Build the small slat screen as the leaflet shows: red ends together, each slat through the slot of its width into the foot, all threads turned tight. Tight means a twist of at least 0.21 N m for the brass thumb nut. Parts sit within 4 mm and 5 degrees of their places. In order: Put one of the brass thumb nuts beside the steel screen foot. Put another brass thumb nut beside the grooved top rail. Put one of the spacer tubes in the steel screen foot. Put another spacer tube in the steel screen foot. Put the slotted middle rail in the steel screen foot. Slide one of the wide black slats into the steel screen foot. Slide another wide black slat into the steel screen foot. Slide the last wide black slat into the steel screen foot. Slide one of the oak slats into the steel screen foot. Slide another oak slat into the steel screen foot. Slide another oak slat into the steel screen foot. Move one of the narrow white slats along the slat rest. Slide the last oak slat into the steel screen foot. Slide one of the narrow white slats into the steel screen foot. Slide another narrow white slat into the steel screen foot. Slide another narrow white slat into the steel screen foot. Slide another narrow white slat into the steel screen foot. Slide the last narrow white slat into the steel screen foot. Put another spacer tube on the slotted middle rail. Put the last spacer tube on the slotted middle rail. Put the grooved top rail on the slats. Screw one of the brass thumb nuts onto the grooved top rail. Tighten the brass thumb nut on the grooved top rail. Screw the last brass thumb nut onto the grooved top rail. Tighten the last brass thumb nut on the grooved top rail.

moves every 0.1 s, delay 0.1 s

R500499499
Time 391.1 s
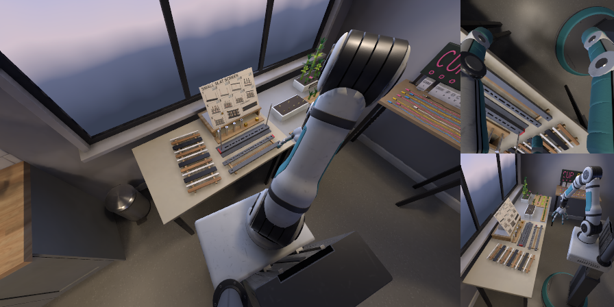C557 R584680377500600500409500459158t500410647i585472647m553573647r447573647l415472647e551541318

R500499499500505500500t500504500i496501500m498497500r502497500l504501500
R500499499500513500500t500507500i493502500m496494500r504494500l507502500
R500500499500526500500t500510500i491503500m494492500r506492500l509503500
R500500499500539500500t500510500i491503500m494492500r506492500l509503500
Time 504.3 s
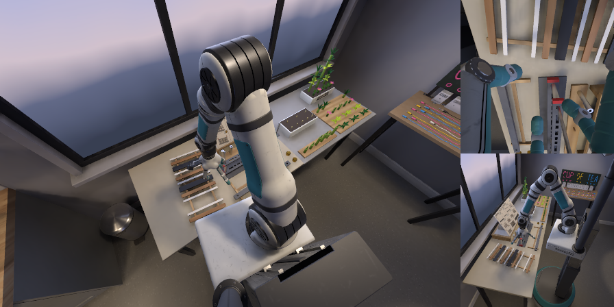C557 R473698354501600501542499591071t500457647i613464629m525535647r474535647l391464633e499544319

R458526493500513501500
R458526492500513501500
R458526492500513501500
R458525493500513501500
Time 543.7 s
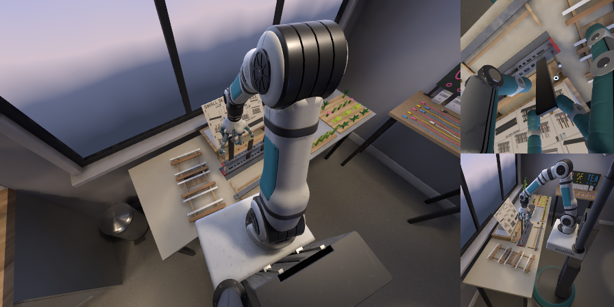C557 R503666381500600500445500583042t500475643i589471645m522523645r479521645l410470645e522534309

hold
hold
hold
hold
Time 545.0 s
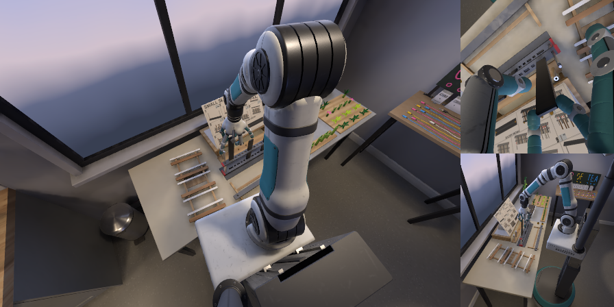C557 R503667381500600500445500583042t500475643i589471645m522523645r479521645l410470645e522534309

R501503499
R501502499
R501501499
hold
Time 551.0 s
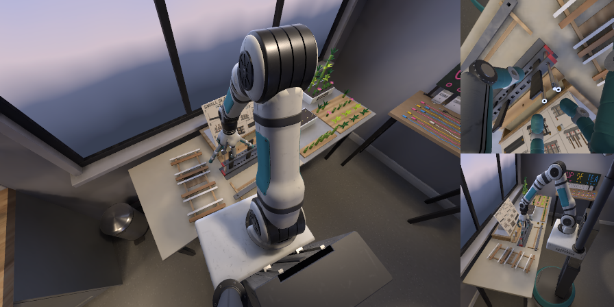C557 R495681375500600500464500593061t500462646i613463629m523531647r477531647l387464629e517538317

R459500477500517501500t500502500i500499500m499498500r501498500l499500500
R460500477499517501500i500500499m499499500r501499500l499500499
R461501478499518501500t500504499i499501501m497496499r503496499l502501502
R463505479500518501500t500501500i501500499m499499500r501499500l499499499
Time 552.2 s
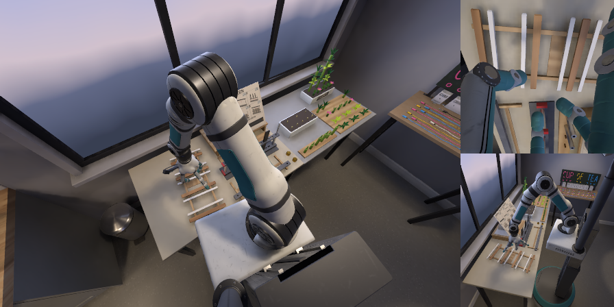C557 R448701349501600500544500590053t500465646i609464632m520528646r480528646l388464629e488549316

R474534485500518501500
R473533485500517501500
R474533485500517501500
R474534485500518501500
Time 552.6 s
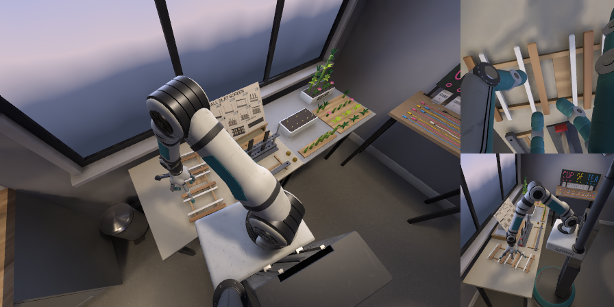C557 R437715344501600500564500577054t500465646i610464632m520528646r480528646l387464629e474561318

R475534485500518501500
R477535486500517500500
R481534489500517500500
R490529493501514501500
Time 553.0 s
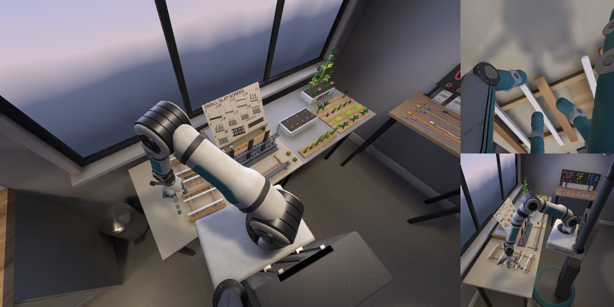C557 R424733337501600500584499554054t500465646i610464632m520528646r480528646l387464629e462575317

R498522498501509501500
R501511500500504501500
R501502500
R501499499
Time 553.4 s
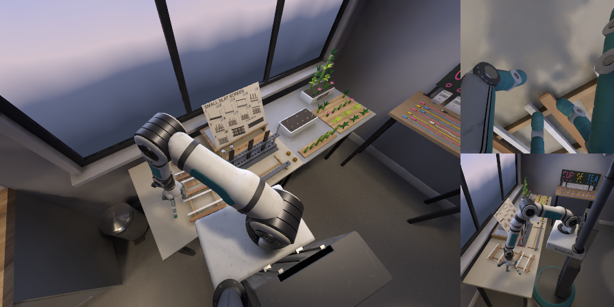C557 R423742336500600500590500543054t500465646i610464632m520528646r480528646l387464629e458585317

hold
R501500500
R502504500
R502510500
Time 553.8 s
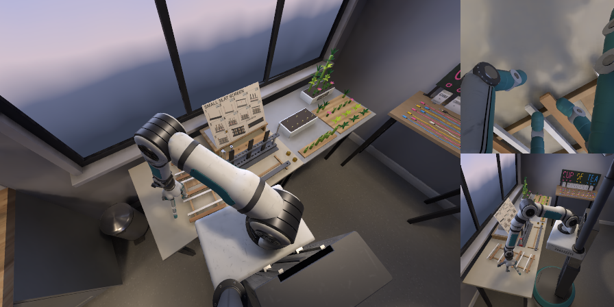C557 R423742336500600500590500544054t500465646i610464632m520528646r480528646l387464629e457585318

R501513500
R501513500i503499497m500499500r500499500
R502508499t500504500m498496500r502496500
R501503499t500507500m496494500r504494500
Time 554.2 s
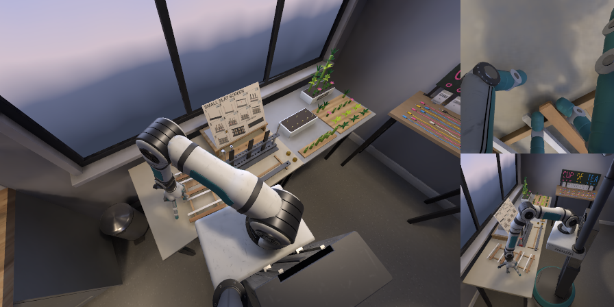C557 R423748336500600500590500544053t500465646i610464632m520528646r480528646l387464629e456590318

Rt500505500m498497500r502497500
R501499500i502499498m499498499r501498499l503501502
Ri500499500m499499499r501499499l505501504
Rt500501500i499500501m498498500r502498500l504501504
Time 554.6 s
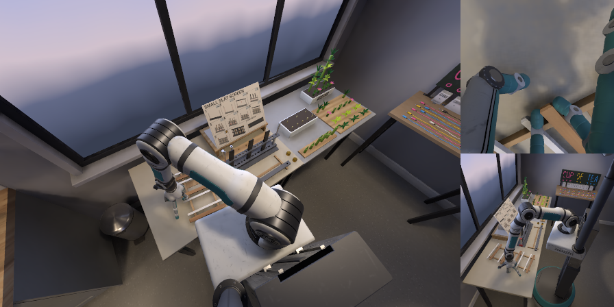C557 R423748336500600500590500544043t500471646i609464632m518524646r482524646l389464631e456591319

hold
Ri499501501m499499500r501499500l505502504
R501496499t500501499m499499499r501499499l502501502
R502491499t500502499m498499499r502499499l501500501
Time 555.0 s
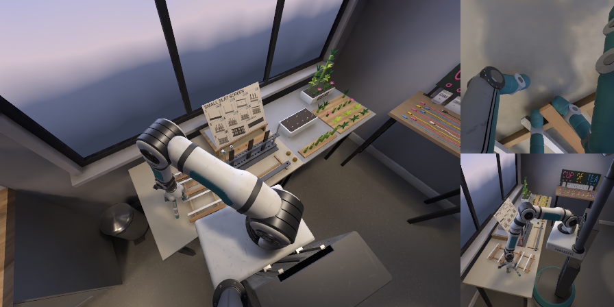C557 R423748336500600500590500544040t500472646i608465633m517523646r483523646l393465634e456591319

R503480500t500501500l501500501
R504470501i499500500l499500499
R509461504
R514455506i498501501
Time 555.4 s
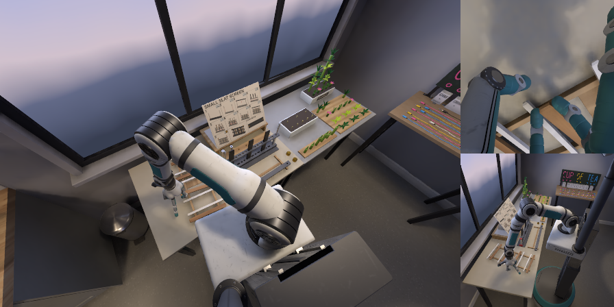C557 R424738336500600500590500544039t500473646i607465634m517522646r483522646l394466636e458583318

R520453509i497501502l498499498
R526453512
R531456514
R535460515i499500501
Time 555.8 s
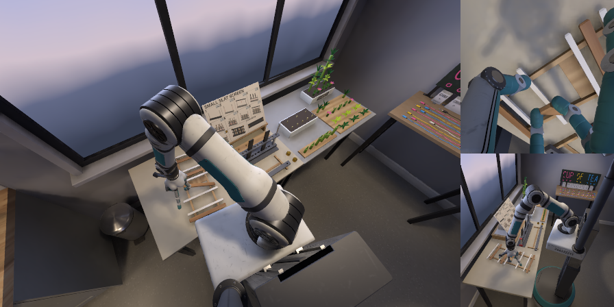C557 R433718341499600500590500544039t500473646i604466636m517522646r483522646l396466637e469565317

R537465517
R538470518
R538474517
R535477515
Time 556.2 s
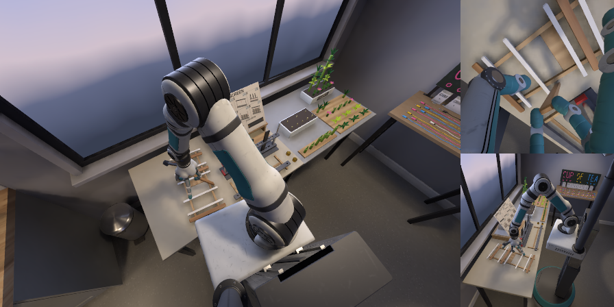C557 R449703349500600500590500544039t500473646i604466637m517522646r483522646l396466637e484552317

R529478513
R523478510
R515479506
R510482503
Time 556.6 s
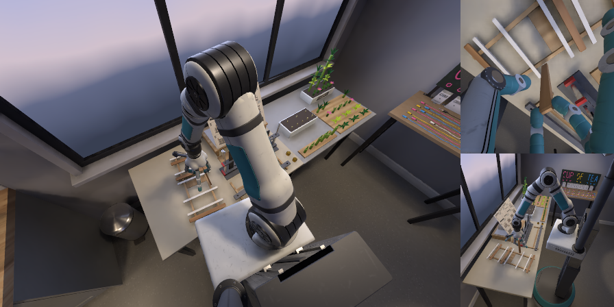C557 R460694354500600500590500544039t500473646i604466637m517522646r483522646l396466637e496544316

R505490502
R502496500
hold
hold
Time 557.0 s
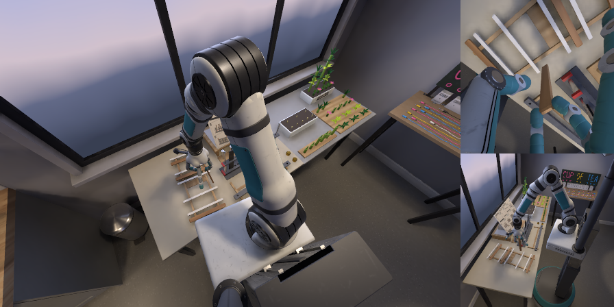C557 R462690355500600500590500544039t500473646i604466637m517522646r483522646l396466637e499542314

hold
hold
hold
R502499500
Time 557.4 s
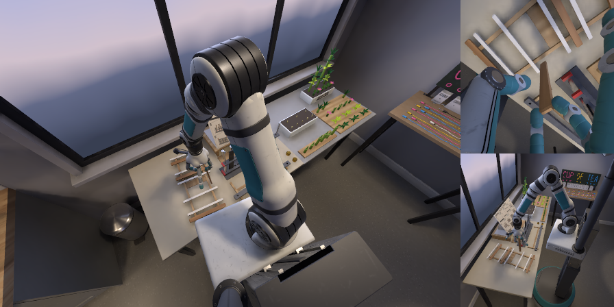C557 R462690355500600500590500544039t500473646i604466637m517522646r483522646l396466637e499542314

hold
R501499500
hold
hold
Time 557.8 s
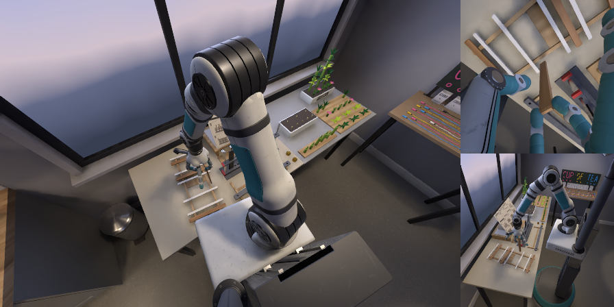C557 R462690355500600500590500544039t500473646i604466637m517522646r483522646l396466637e499542314

hold
hold
hold
hold
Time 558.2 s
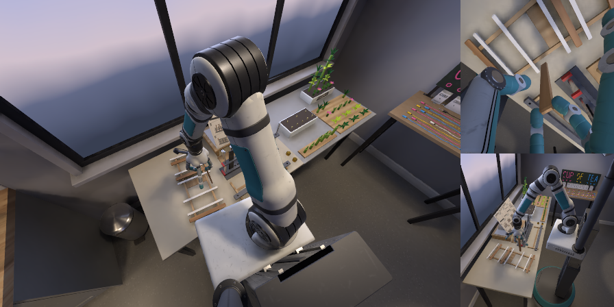C557 R462690355500600500590500544039t500473646i604466637m517522646r483522646l396466637e499542314

hold
hold
hold
hold
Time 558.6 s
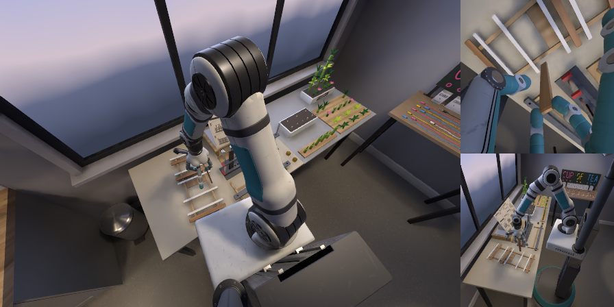C557 R462690355500600500590500544039t500473646i604466637m517522646r483522646l396466637e499542314

R503498497500499501500
R506497494500498501500t500504499m497497499r503497499
R510495490500496500500t500508496i497501502m494494497r506494497l498499499
R515494487500493500500t500510495i494502504m493492496r507492496l501500500
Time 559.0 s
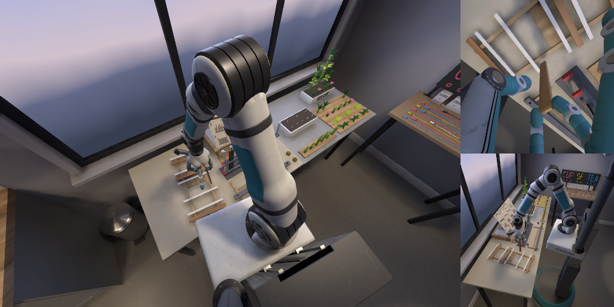C557 R463689353499600500589501546036t500476645i603466637m517521645r483521646l396466637e500541313

R521491486500490500500i494502504l503501502
R526489488500488500500t500504499i494502504m493495497r507495497l506502504
R532488494500486500500i493502504l506502504
R536488501500485500500i494502504l506502504
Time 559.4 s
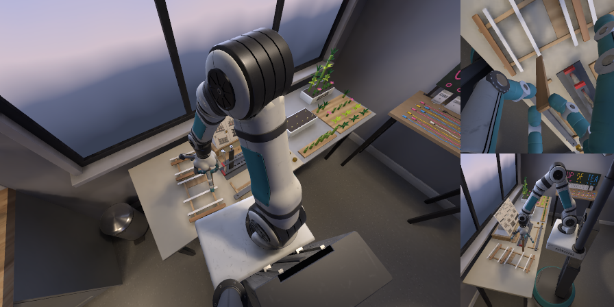C557 R473685348499600500580500560024t500484641i597468641m516515644r484515644l400467639e506537308

R539489511500485499500i495502503l506502503
R541489519500484499500l505502503
R543489525500484499500i499500500l504501502
R544489529500484500500i499500500l504501502
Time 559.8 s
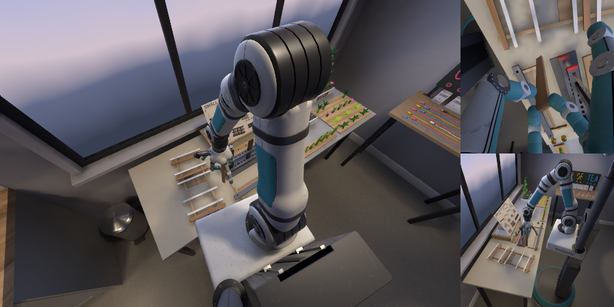C557 R490681354499600500564500577023t500485641i591470645m516514644r484514644l406470643e516533305

R544489531500484500500i499500500
R544489531500484499500i499501500
R544489531500484499500l502501501
R544489532501484499500
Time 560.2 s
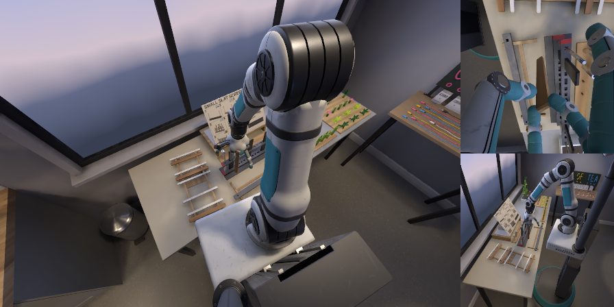C557 R509676368499600499543501590023t500485641i589471645m516514644r484514644l410470645e523533307

R544489532501484499500
R544489531500484499500
R543490531500484499500
R543490531501483499500
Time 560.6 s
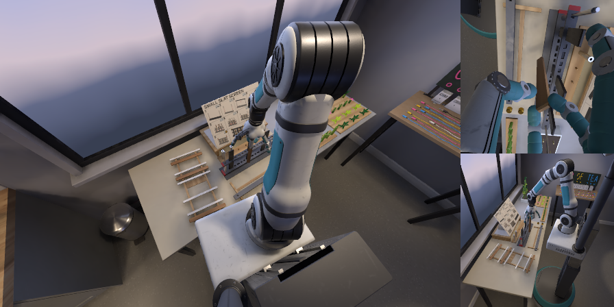C557 R528671382499600500519501598023t500485641i589471645m516514644r484514644l411471645e529535311

R544489531501483499500
R544489531500484499500
R543489530500484500500
R542489530501484500500
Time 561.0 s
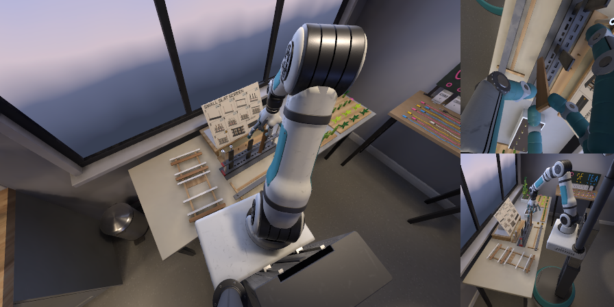C557 R547667396500600500493500600023t500485641i589471645m516514644r484514644l411471645e535538318

R541489530501484499500
R538490530500484499500
R531491531500485500500
R524492531501485500500
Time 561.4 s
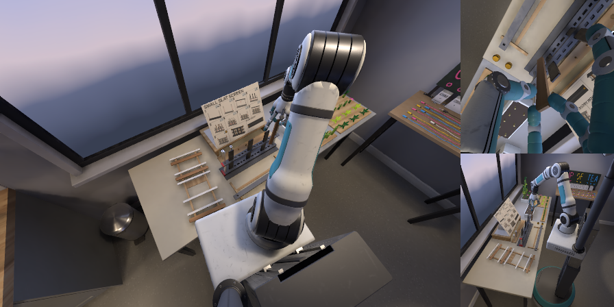C557 R562663408500600500472500596023t500485641i589471645m516514644r484514644l411471645e542544327

R515494529501486499500
R507495526501488499500
R501496521500490500500
R497497516500493500500
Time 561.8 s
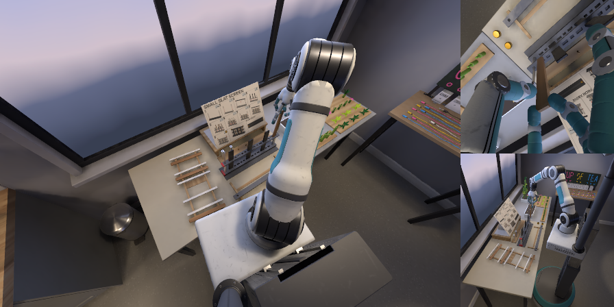C557 R570660423500600500450500587023t500485641i589471645m516514644r484514644l411471645e545551335

R496498510501496499500
R497499504501498500500
R498498501501499500500
hold
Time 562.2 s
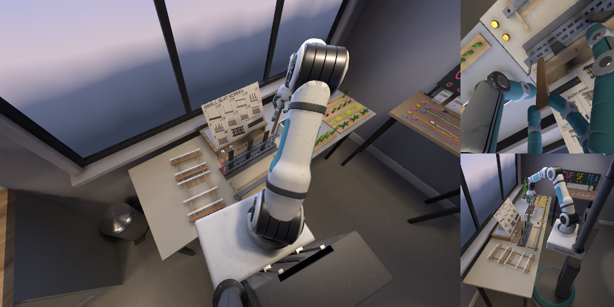C557 R569660427500600500445500584023t500485641i589471645m516514644r484514644l411471645e545554338

R500499499500500500500
hold
hold
hold
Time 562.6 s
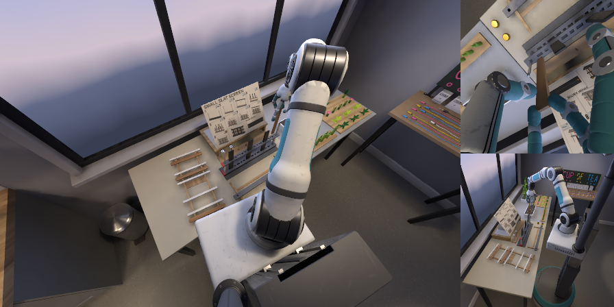C557 R569660428500600500445500584023t500485641i589471645m516514644r484514644l411471645e545554338

hold
hold
hold
hold
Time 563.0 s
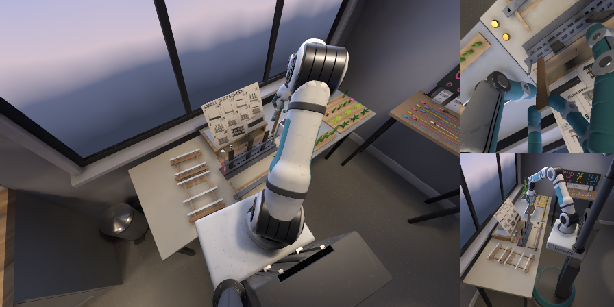C557 R569660428500600500445500584023t500485641i589471645m516514644r484514644l411471645e545554338

hold
hold
hold
hold
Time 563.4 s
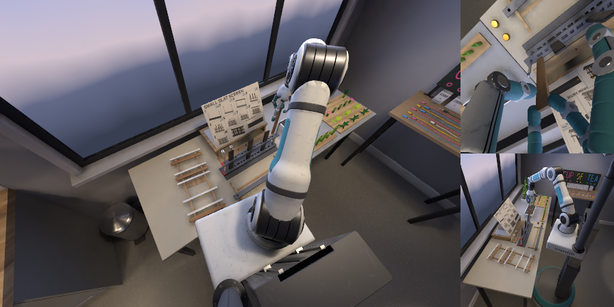C557 R569660428500600500445500584023t500485641i589471645m516514644r484514644l411471645e545554338

hold
hold
hold
hold
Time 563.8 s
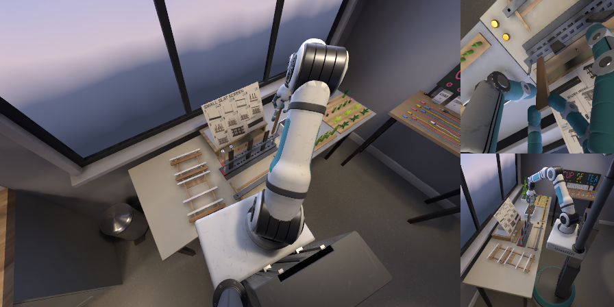C557 R569660428500600500445500584023t500485641i589471645m516514644r484514644l411471645e545554338

hold
hold
hold
hold
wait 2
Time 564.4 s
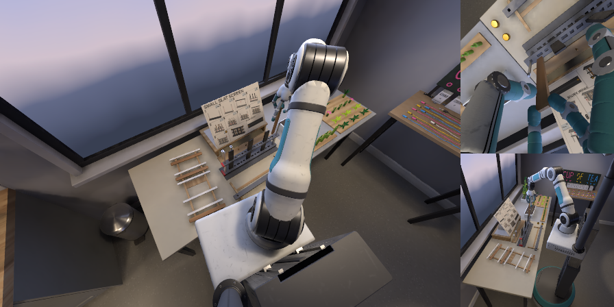C557 R569660428500600500445500584023t500485641i589471645m516514644r484514644l411471645e545554338

hold
hold
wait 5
R499501498
R499503497
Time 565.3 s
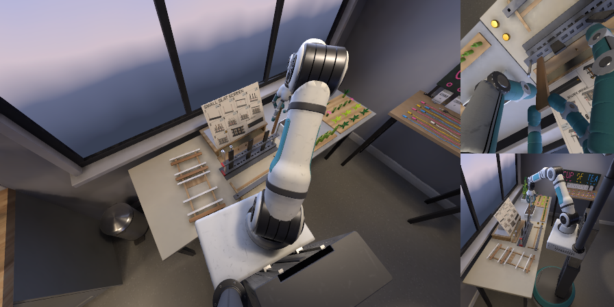C557 R569660428500600500445500584023t500485641i589471645m516514644r484514644l411471645e545554338

R500505497
R500506497
R500507497
R500506498
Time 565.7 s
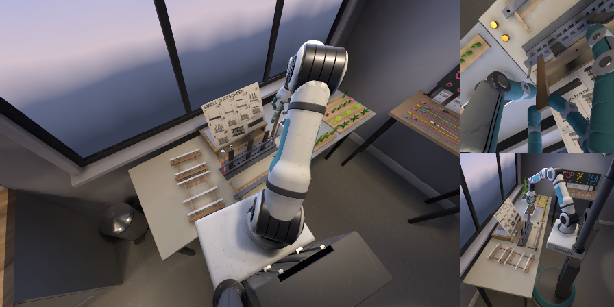C557 R569663427500600500445500584023t500485641i589471645m516514644r484514644l411471645e545554339

R500506498
R500506497
R500506497
R500506498
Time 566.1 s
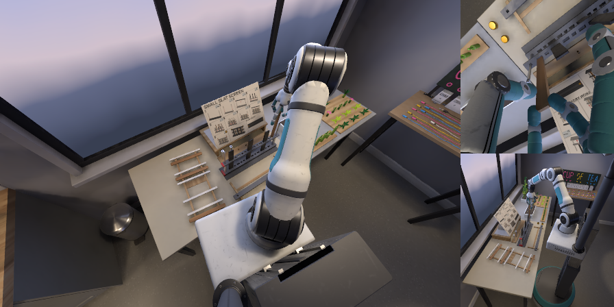C557 R569666426500600500445500584023t500485641i589471645m516514644r484514644l411471645e546555340

R500507499
R500506499
hold
R499500498
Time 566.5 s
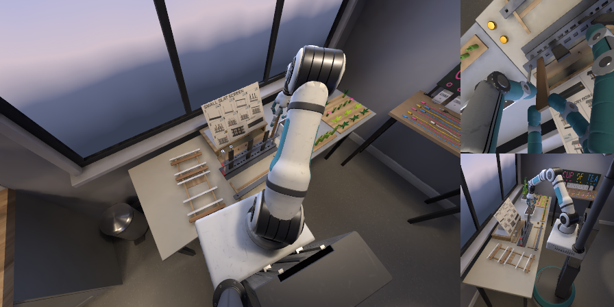C557 R569670426500600500445500584023t500485641i589471645m516514644r484514644l411471645e546556341

hold
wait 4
R499499498
hold
hold
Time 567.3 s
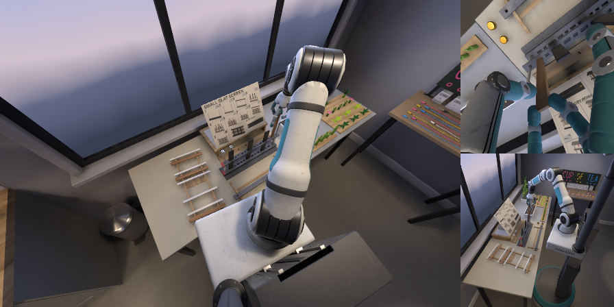C557 R568670426500600500445500584023t500485641i589471645m516514644r484514644l411471645e546556341

hold
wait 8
R500503500
R501509501
R501521500
